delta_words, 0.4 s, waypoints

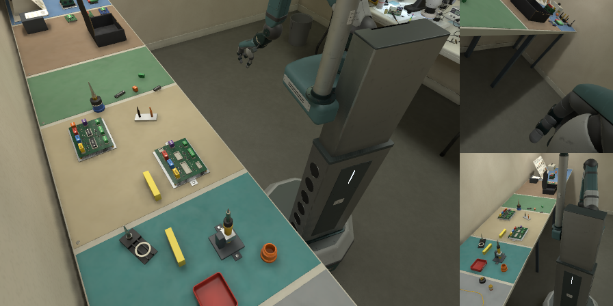R 74 766 1231, -6 100 3, -66 -7 75, 15, tips 15 26 124, 15 68 125, 6 43 74. Base. Camera 849, 1 75 66, 100 -1 0

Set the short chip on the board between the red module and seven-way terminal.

R left 1 tipaway 0 open 1t500499500i500500501m500500500 B604510609
